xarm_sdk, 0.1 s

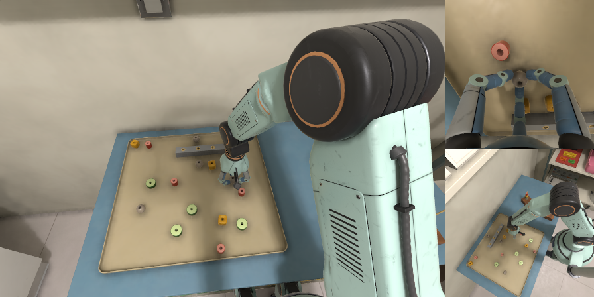R 410 123 825, 0 0 -100, 55 84 0, 25, tips 0 -21 146, 18 10 146, -18 10 146. Base. Camera 50 201 1469, 61 -7 -79, -11 -99 0
arm.set_servo_cartesian([409.7, 123.1, 825.2, 179.9, -0.1, 146.8])
arm.set_gripper_position(153)
arm.move_thumb(0.0, -21.0, 146.2)
arm.move_index(17.8, 10.3, 146.3)
arm.move_middle(-17.9, 10.2, 146.3)
base.move(0.0, 0.0, 0.0)

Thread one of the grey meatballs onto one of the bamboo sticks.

arm.set_servo_cartesian([409.6, 122.1, 838.2, 179.9, -0.1, 146.8])
arm.set_gripper_position(58)
arm.move_thumb(0.0, -16.1, 144.6)
arm.move_index(11.3, 6.6, 143.8)
arm.move_middle(-11.5, 6.6, 143.9)
base.move(-0.1, -0.2, 0.0)
